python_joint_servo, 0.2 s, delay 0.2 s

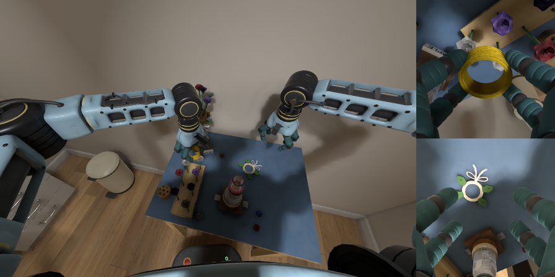R joints 105 62 -108 115 -94 85 11, 453 -269 221, 9 -11 -99, -74 -67 0, 50, tips 19 -33 131, 19 33 131, -19 33 131, -19 -33 131. L joints 91 22 -95 98 90 -85 25, 441 25 196, 0 0 -100, -63 78 0, 32, tips 19 25 130, 19 -24 131, -19 -25 131, -19 24 131. Torso joints 755. Base. Camera 130 -7 650, 63 -5 -78, -7 -100 0
right.servo_j([1.838, 1.079, -1.884, 2.011, -1.633, 1.476, 0.187])
right.gripper.move(0.050)
right.move_thumb(0.019, -0.033, 0.131)
right.move_index(0.019, 0.033, 0.131)
right.move_middle(-0.019, 0.033, 0.131)
right.move_ring(-0.019, -0.033, 0.131)
left.servo_j([1.581, 0.382, -1.659, 1.704, 1.562, -1.484, 0.433])
left.gripper.move(0.032)
left.move_thumb(0.019, 0.025, 0.130)
left.move_index(0.019, -0.024, 0.131)
left.move_middle(-0.019, -0.025, 0.131)
left.move_ring(-0.019, 0.024, 0.131)
torso.move(0.755)
base.move(0.000, 0.000, 0.000)

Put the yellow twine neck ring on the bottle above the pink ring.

right.servo_j([1.839, 1.080, -1.883, 2.011, -1.632, 1.477, 0.186])
left.servo_j([1.631, 0.144, -1.597, 1.701, 1.629, -1.539, 0.420])
left.gripper.move(0.017)
left.move_thumb(0.018, 0.015, 0.128)
left.move_index(0.019, -0.009, 0.126)
left.move_middle(-0.019, -0.008, 0.126)
left.move_ring(-0.019, 0.008, 0.126)
